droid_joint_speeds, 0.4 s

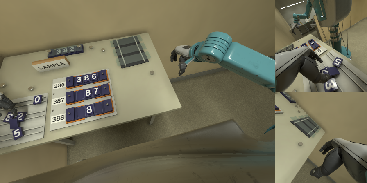R joints 27 59 -34 126 32 -73 49, 456 -289 98, 0 0 -100, 100 0 0, 66, tips 15 6 125, 21 87 125, 4 87 125. L joints 62 46 -46 38 91 -112 -103, 421 446 73, -35 5 -94, 16 99 -1, 29, tips 15 -16 124, 16 -77 126, 7 -44 74. Torso joints 299. Base. Camera 134 -17 556, 46 -12 -88, -25 -97 0

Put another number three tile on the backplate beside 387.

[0.00, 0.00, 0.00, -0.01, 0.00, 0.00, 0.00, 0.31, 0.000, 0.000, 0.000, 0.000, 0.000, 0.000, 0.000, 0.000, 0.000, 0.06, -0.11, -0.06, -0.22, -0.10, -0.01, -0.19, 0.70, 0.000, 0.000, 0.000, 0.000, 0.000, 0.000, 0.000, 0.000, 0.000, 0.000, 0.000, 0.000, 0.000]
